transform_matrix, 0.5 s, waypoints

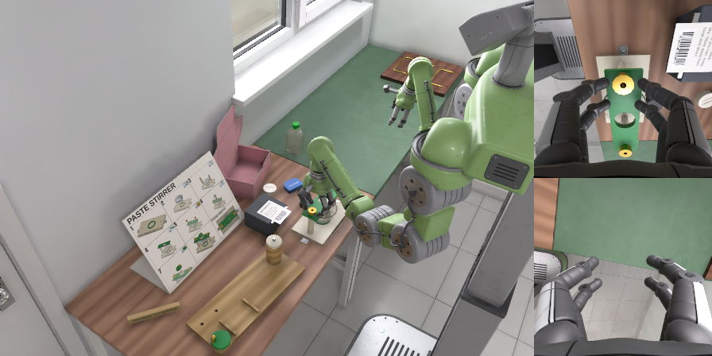R 386 -501 269, 24 -24 -94, 27 -91 30, 66, tips 19 -41 147, 18 41 147, -18 41 147, -18 -41 146. L 462 -18 130, 0 0 -100, 100 -6 0, 38, tips 19 27 147, 18 -27 146, -18 -27 147, -18 27 146. Base. Camera -28 1017 1275, 41 -62 -67, -83 -56 0
right matrix: 0.931 0.271 0.244 0.386 0.329 -0.914 -0.239 -0.501 0.158 0.302 -0.940 0.269; gripper: 0.066; thumb: 0.019 -0.041 0.147; index: 0.018 0.041 0.147; middle: -0.018 0.041 0.147; ring: -0.018 -0.041 0.146
left matrix: 0.063 0.998 -0.001 0.462 0.998 -0.063 0.001 -0.018 0.001 -0.001 -1.000 0.130; gripper: 0.038; thumb: 0.019 0.027 0.147; index: 0.018 -0.027 0.146; middle: -0.018 -0.027 0.147; ring: -0.018 0.027 0.146
base: 0.000 0.000 0.000

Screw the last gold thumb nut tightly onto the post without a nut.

right matrix: 0.931 0.271 0.244 0.386 0.329 -0.913 -0.240 -0.501 0.158 0.304 -0.940 0.269; thumb: 0.019 -0.041 0.146; middle: -0.018 0.042 0.147
left matrix: -0.914 0.406 -0.005 0.479 0.406 0.914 -0.002 -0.007 0.004 -0.003 -1.000 0.130; thumb: 0.019 0.027 0.146; index: 0.018 -0.027 0.147; middle: -0.018 -0.026 0.147; ring: -0.018 0.026 0.147
